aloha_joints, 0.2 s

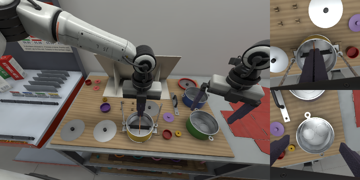R joints 118 43 -125 102 -72 72 -116, 465 -232 141, 0 0 -100, -24 -97 0, 128. L joints 113 17 -118 102 -71 66 83, 419 54 117, -1 0 -100, 15 -99 0, 1. Torso joints 359. Base. Head 13 45. Camera 149 18 530, 69 15 -71, 22 -98 0
[1.972, 0.302, -2.067, 1.778, -1.234, 1.153, 1.453, 0.01, 2.063, 0.750, -2.178, 1.779, -1.261, 1.261, -2.026, 1.00, 0.359, 0.000, 0.000, 0.000, 0.220, 0.785]

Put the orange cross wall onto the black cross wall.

[1.948, 0.295, -2.083, 1.774, -1.259, 1.130, 1.460, 0.00, 2.063, 0.750, -2.178, 1.779, -1.261, 1.261, -2.026, 1.00, 0.359, 0.000, 0.000, 0.000, 0.219, 0.785]
